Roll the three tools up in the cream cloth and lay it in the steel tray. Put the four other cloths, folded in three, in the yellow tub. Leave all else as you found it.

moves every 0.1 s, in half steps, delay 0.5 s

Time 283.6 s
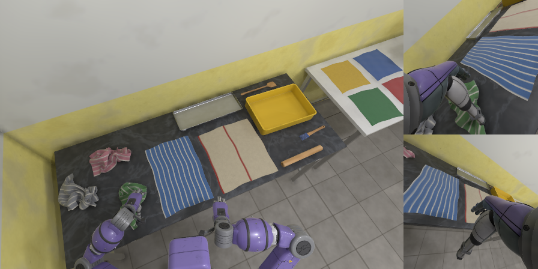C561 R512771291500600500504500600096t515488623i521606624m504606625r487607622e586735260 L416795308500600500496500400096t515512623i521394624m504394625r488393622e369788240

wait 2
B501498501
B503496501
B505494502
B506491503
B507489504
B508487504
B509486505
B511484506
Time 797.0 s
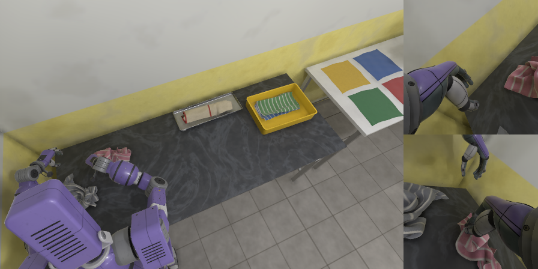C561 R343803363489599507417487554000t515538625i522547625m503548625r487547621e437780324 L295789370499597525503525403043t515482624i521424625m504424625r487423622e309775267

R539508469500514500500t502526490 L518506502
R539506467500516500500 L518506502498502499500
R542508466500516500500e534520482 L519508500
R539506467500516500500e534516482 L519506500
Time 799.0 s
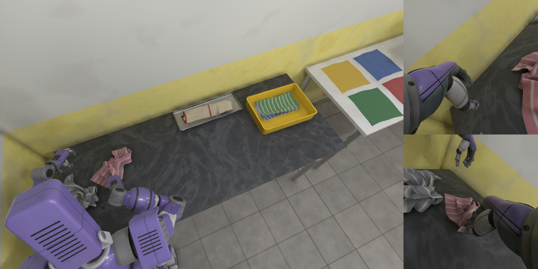C561 R376808335492599512448486584000t515539625i522548625m503547625r487547621e461796304 L310794371500598521501521402043t515482624i521424625m504424625r487423622e315780269

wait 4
L511506493497502501500
L522514487496504501500
R501500498 L533524480493506502500
L540530476491508501500
L546538472489508500500
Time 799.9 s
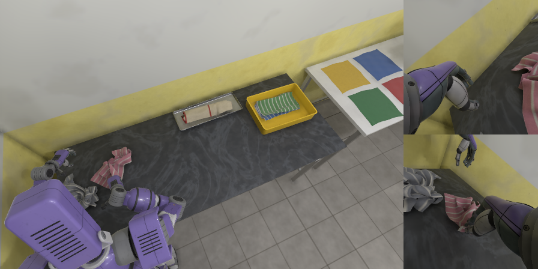C561 R376808335492599512448486584000t515539625i522548625m503547625r487547621e461796304 L310794371500598521501521402043t515482624i521424625m504424625r487423622e315780269

L546544472489510500500
L544552471489510500500
L541552474489510500500
L538554477489510500500
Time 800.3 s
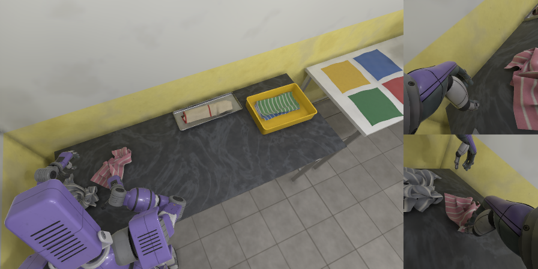C561 R376808335492599511448486584000t515539625i522548625m503547625r487547621e461796304 L317799367500599516496516401043t515482624i521424625m504424625r487423622e316782266

L535558479489510500500
L528556482489510500500
L522552485491508501500
L516538491496506501500
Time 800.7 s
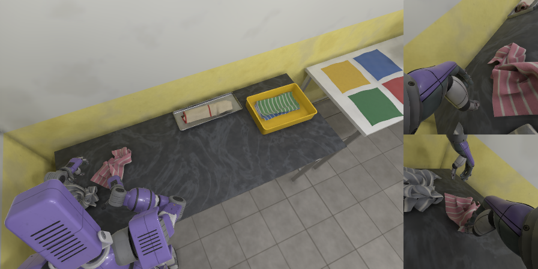C561 R376808335492599511448486584000t515539625i522548625m503547625r487547621e461796304 L326809360500600509490509401043t515482624i521424625m504424625r487423622e318786262

L511526493497504501500
L505514498
L500504500498500499500
hold
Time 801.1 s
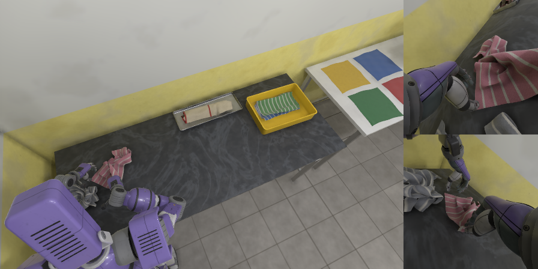C561 R376808335492599511448486584000t515539625i522548625m503547625r487547621e461796304 L332821356500600501483501402043t515482624i521424625m504424625r487423622e321789260

L500500500
hold
hold
hold
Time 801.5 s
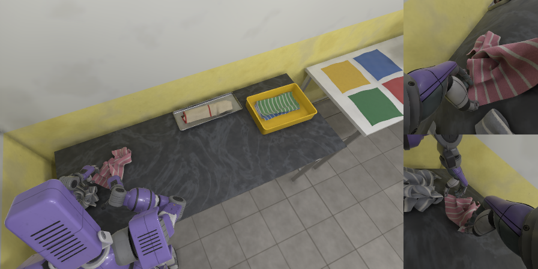C561 R376808335492599512448486584000t515539625i522548625m503547625r487547621e461796304 L333825355499600500481499402043t515482624i521424625m504424625r487423622e322790260

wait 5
L502504501
L506510502
L508514501
L508514501
L506512500
L504514499i501499500
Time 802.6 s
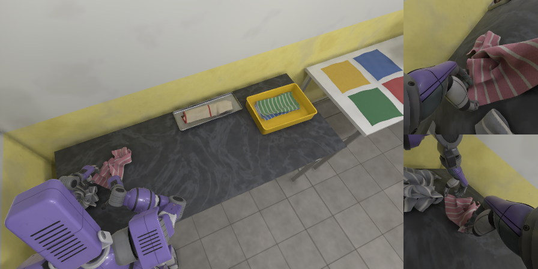C561 R376808335492599512448486584000t515539625i522548625m503547625r487547621e461796304 L334825355500600499481499402043t515482624i521424625m504424625r487423622e322790260

L503512499m500499501
L501510498i501498501
Lt502500501
R499500502 Lt502499501m501498501
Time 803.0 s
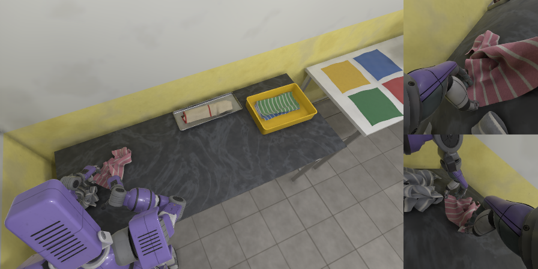C561 R376808335492599512448486584000t515539625i522548625m503547625r487547621e461796304 L335826356500600500481500402043t514483624i520425625m504425625r487423622e323791260

Li500497501
Li500497500
Lt502500500m500498501
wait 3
L501510498t502497499i500501500m500501500r500502500
Lt501494500i500505500m500505500r500505500
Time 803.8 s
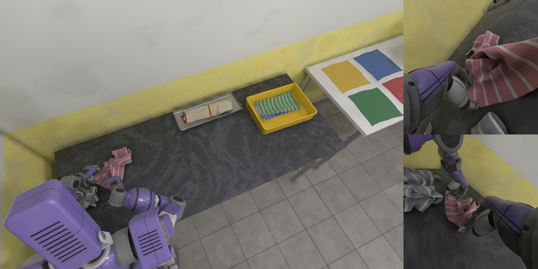C561 R376808335492599512448486584000t515539625i522548625m503547625r487547621e461796304 L335826356500600500481500402044t514483625i521424626m505424625r487423622e323791260

L501508498t500495500r500505500
Lt499496500i500505500m500505500r500505500
Lt500496500i500505500m500505500r500505500
Lt500496500i500505500m500505500r500505500
Lt500496500i500505500m500505500r500505500
Lt500495500i500505500m500505500r500505500
